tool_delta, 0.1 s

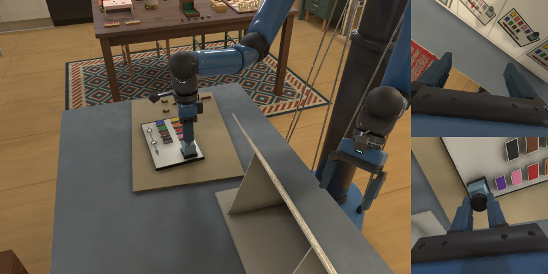R -61 589 769, 1 100 0, -17 0 99, 28. L 320 576 516, -30 87 -40, -67 11 74, 94. Base. Camera 1505, -1 62 79, 100 1 0

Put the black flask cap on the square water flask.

R500500507500500500473 L500500500 B500500500
